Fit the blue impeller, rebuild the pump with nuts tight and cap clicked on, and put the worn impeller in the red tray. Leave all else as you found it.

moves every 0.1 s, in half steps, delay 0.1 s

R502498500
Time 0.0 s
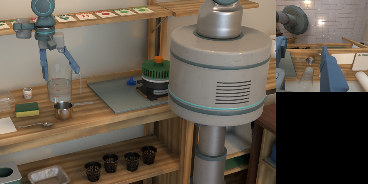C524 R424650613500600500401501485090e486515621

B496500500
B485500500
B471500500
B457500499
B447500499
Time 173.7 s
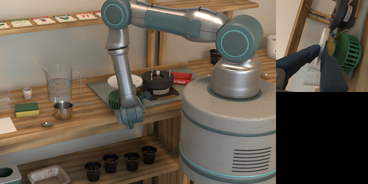C524 R490690689492501600501600499007e485595628

hold
hold
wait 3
R506504494502500501500
R508512491
R505512491
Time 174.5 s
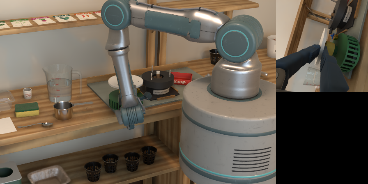C524 R490691689492501600500600499007e485596629

R502506497
R503504499
R503502499
R503500499
hold
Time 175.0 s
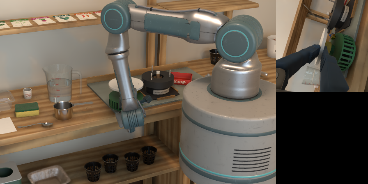C524 R491693689492501600500600499007e485599628

hold
hold
R501498498500500500515
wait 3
R504496498
hold
R503498499
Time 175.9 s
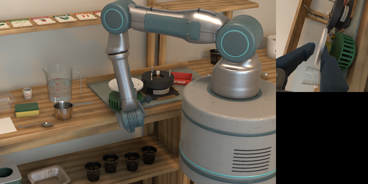C524 R491693689492501600500600499022e485599628

R501502498
R502502492
R503500483
R505498468
R507496453
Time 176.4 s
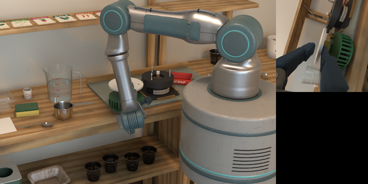C524 R491694687492501600500600499022e484600627

R508496451
R503496463
R503498479
R503498490
hold
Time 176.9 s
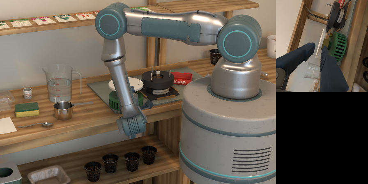C524 R491694678492501600500600499022e480600618

hold
R503490502493500508510
R508482507484502519500
R517468515469506537500
R524458523456510555500
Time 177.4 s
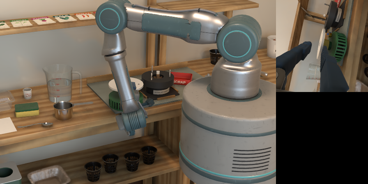C524 R492692679493508599491599491032e481596618

R529448530449518570500
R532446533448526577500
R534446536449534580500
R534448541452540582500
R535454547454546579500
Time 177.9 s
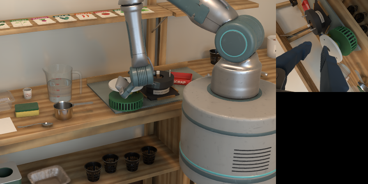C524 R500679687494547588429560463032e498558630

R537460550458548576500
R536468554459550572500
R535476558462552567500
R534486562462552561500
R533494565461552557500
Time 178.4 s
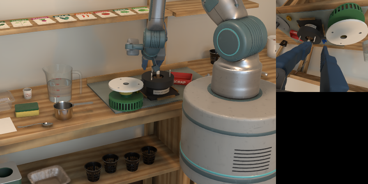C524 R509671702490572569401490496032e527533639

R532504567461552551500
R529512564462550544500
R527520561461548537500
R524524559461546529500
R523530560463546524500
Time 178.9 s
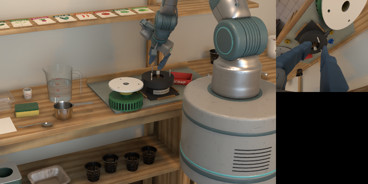C524 R516675719484587546422461548032e544532650

R522534558463546518500
R520534555466542512500
R519532547470538504500
R513524533479530501500
R509514519487520499500
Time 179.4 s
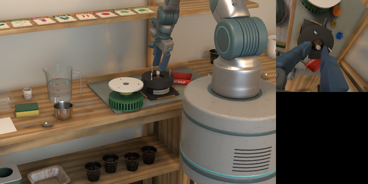C524 R522684734488597523452474584032e548544663

R505506509496510499500
hold
hold
hold
R501498498500500500500
hold
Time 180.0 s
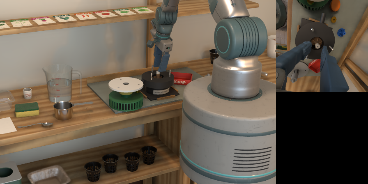C524 R522685736490597521457477587032e548548666

hold
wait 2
R501506498500500500492
R501516498
R500522500502500501500
R500520500
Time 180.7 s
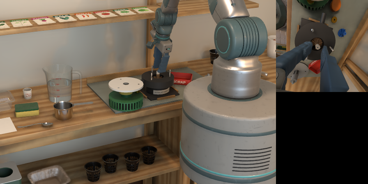C524 R522687736490597520457478588024e548550667

R501514498
R501510498
R501506498
R501506498
R503502497
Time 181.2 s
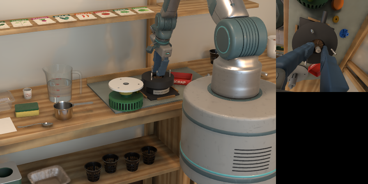C524 R522692736490597521457477587024e547553668

R504498495
R505496493
hold
hold
R501498498500500500484
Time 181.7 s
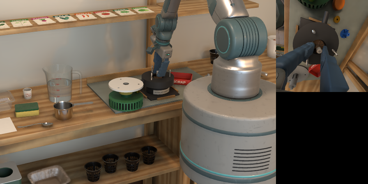C524 R522692735490597521457477587024e547552668

hold
hold
hold
hold
hold
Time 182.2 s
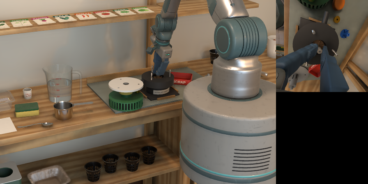C524 R522693735490597521457477587014e547553668

R503488499500500500504
R503478499
R503460497
R503450497
R511456500
R522474504
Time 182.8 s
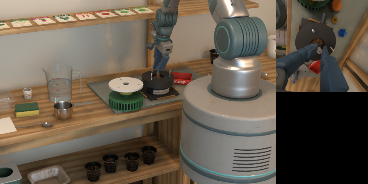C524 R522686735490597521457476587014e548548666

R543494509
R563506514
R579514516
R585516518
R581522516
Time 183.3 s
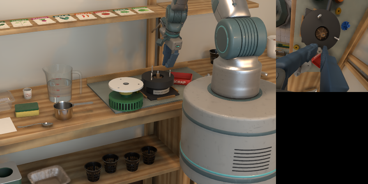C524 R535685738490597521457477587014e556547667

R572530513
R552546508
R532558505
R515566501
R504566499
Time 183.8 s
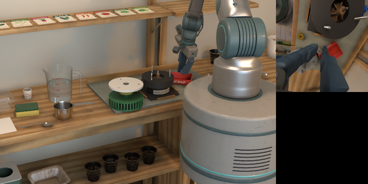C524 R551695741490597520457477587014e564554674

R501564498
R501558498
R501546496
R501532498
R501518498
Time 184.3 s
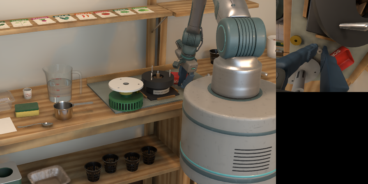C524 R551712742490597521457477587014e564567680

R501510498
hold
hold
hold
hold
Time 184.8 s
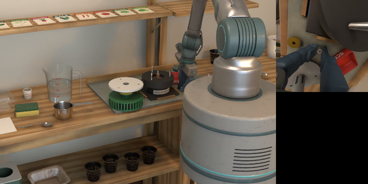C524 R551715742490597521457477587014e564569681

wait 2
R499498497
hold
R499498496
hold
R499498497
hold
R501498498500500500510
R501498498500500500506
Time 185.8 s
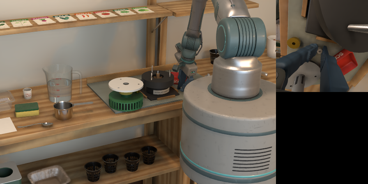C524 R551715742490597521457477587014e564569681

hold
hold
hold
R497498501
R497492503
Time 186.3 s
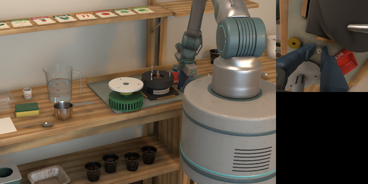C524 R551715741490597521457477587020e564569681

R499482502
R500462500
R501440498
R495422496
R485412495
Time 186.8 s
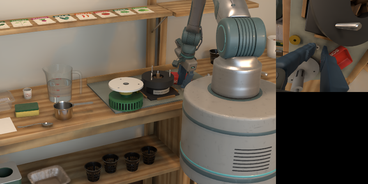C524 R551708742490597521457477587020e564564679

R467414490500500500512
R447424488
R430436482
R418444479
R418452479
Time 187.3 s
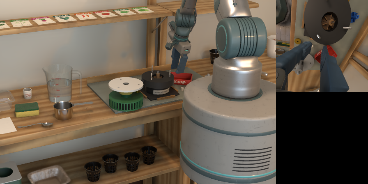C524 R540688740490597521457476587032e559549669

R423458479501500503500
R438470484
R460488488
R480516495
R493544495
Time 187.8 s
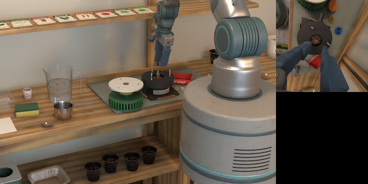C524 R523679736490597522458475587032e549544663

R501550498
R503536499
R503518499
hold
hold
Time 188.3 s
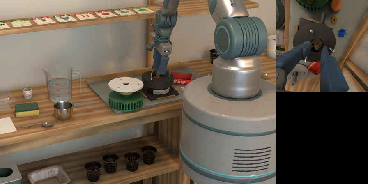C524 R522689736489597522457476587032e547550667

hold
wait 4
R501506498500500500491
R501514498
R503522499
R503524499
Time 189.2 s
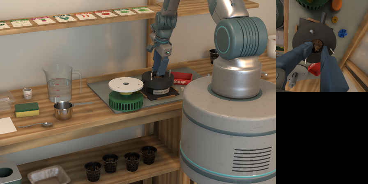C524 R521691736489597522458476587023e547552668

R503520499
R501510496
R502502494
hold
R504498495
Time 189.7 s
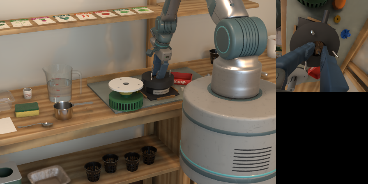C524 R522695736489597522458476587023e547555670

R504498495500500500486
hold
hold
hold
hold
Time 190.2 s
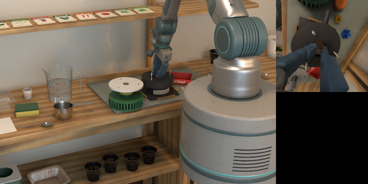C524 R522695735489597522458476587015e547554669

hold
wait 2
R501486498
R501470498
R503444499
R503422499
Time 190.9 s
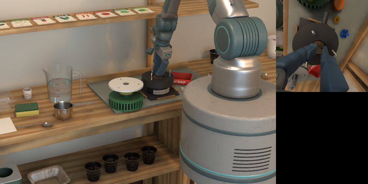C524 R522692735489597522457476587015e547553668

R503410499
R503414497
R511438500498496499500
R522468503498494499500
R544498507500490500500
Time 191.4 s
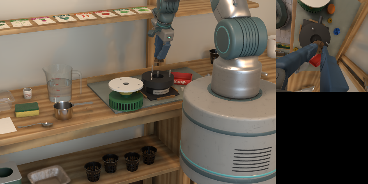C524 R523673735489597521456476587015e550540660

R564516512500484500500
R582526511500480500500
R588530515500480500500
R583534521503482499500
R572536530503484499500
